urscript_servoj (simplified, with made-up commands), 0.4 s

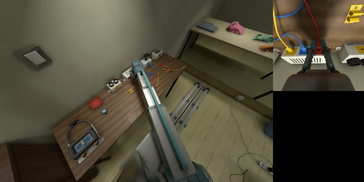R joints -60 89 114 114 7 -77 -31, 390 653 49, 0 24 -97, -100 0 0, 16. Torso joints 593. Base. Camera 4 218 768, 37 37 -85, 70 -71 0
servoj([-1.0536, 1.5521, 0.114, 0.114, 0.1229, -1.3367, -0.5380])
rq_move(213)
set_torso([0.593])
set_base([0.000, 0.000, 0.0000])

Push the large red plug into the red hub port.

servoj([-1.0604, 1.5525, 0.118, 0.118, 0.1243, -1.3365, -0.5311])
rq_move(255)
set_base([0.000, 0.000, 0.0005])
